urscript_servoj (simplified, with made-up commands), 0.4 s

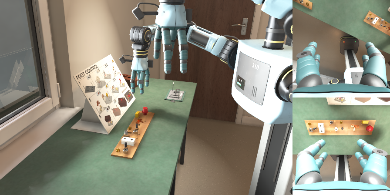R joints 116 51 -108 100 -74 90 -20, 479 -230 225, 0 0 -100, -39 -92 0, 75, tips 19 -46 131, 19 46 131, -19 46 131, -19 -46 131. L joints 149 26 -127 71 -41 104 -56, 468 187 452, 0 0 -100, 0 -100 0, 112, tips 19 66 131, 19 -66 131, -19 -66 131, -19 66 131. Torso joints 576. Base. Camera 629 797 617, -16 -91 -39, -99 16 2
right: servoj([2.0162, 0.8905, -1.8790, 1.7510, -1.2939, 1.5675, -0.3479])
right: rq_move(83)
right: set_thumb([0.019, -0.046, 0.131])
right: set_index([0.019, 0.046, 0.131])
right: set_middle([-0.019, 0.046, 0.131])
right: set_ring([-0.019, -0.046, 0.131])
left: servoj([2.6091, 0.4459, -2.2118, 1.2365, -0.7079, 1.8222, -0.9778])
left: rq_move(0)
left: set_thumb([0.019, 0.066, 0.131])
left: set_index([0.019, -0.066, 0.131])
left: set_middle([-0.019, -0.066, 0.131])
left: set_ring([-0.019, 0.066, 0.131])
set_torso([0.576])
set_base([0.000, 0.000, 0.0000])

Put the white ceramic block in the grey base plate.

right: servoj([1.9907, 0.8630, -1.8839, 1.7351, -1.3051, 1.5415, -0.3393])
right: rq_move(139)
right: set_thumb([0.019, -0.033, 0.131])
right: set_index([0.019, 0.033, 0.131])
right: set_middle([-0.019, 0.033, 0.131])
right: set_ring([-0.019, -0.033, 0.131])
left: servoj([2.6075, 0.4448, -2.2119, 1.2318, -0.7087, 1.8244, -0.9805])
set_base([0.000, 0.000, -0.0002])
